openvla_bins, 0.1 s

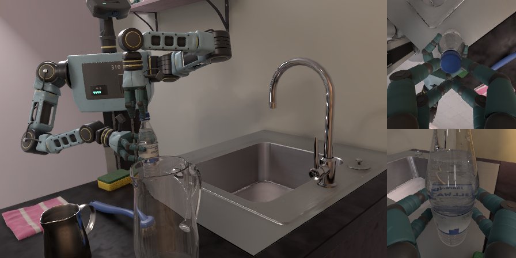R -146 70 1022, 90 28 -33, -39 24 -89, 53, tips 19 -33 130, 19 36 131, -19 36 131, -19 -35 131. L -172 -48 991, 6 97 24, -1 24 -97, 24, tips 19 19 130, 19 -21 130, -19 -4 130, -19 5 130. Camera 1306, -6 -97 -24

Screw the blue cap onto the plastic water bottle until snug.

128 128 128 128 128 128 88 128 128 128 128 128 128 128 128 128 128 128 128 130 127 131 131 169 138 20 128 128 128 128 128 128 128 128 128 128 128 128
